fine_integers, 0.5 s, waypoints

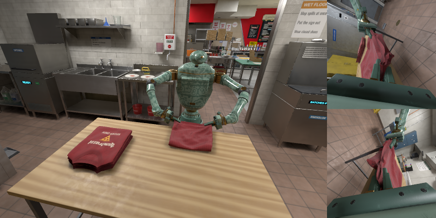R 603 -106 837, 16 94 -31, 22 27 94, 9. L 605 113 835, 15 -93 -33, -21 29 -93, 8. Base. Camera 1670 -41 1467, -89 -16 -43, -19 98 2
60286,-10553,83665,-4309,-24992,-18489,857,60535,11278,83529,4161,-25258,18198,830,0,0,0

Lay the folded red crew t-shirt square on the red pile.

62132,-10791,92999,-9229,-19682,-16467,465,62478,11398,92826,9187,-19912,16312,443,-11,0,0
